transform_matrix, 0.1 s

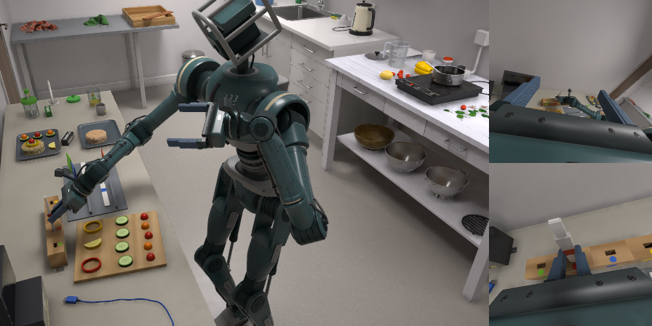R 642 -227 912, 75 -21 -63, -26 -96 0, 17. L 386 197 1331, 67 -74 -7, -69 -65 32, 110. Base. Camera 870 1055 1804, -54 -67 -51, -78 63 0
right matrix: 0.605 -0.265 0.751 0.642 -0.165 -0.964 -0.207 -0.227 0.779 0.002 -0.627 0.912; gripper: 0.017
left matrix: 0.280 -0.685 0.672 0.386 0.166 -0.655 -0.737 0.197 0.945 0.318 -0.070 1.331; gripper: 0.110
base: 0.000 0.000 0.000

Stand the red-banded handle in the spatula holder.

right matrix: 0.610 -0.265 0.747 0.642 -0.169 -0.964 -0.204 -0.227 0.774 -0.002 -0.633 0.911; gripper: 0.033
left matrix: 0.281 -0.685 0.672 0.387 0.166 -0.655 -0.737 0.197 0.945 0.319 -0.070 1.331
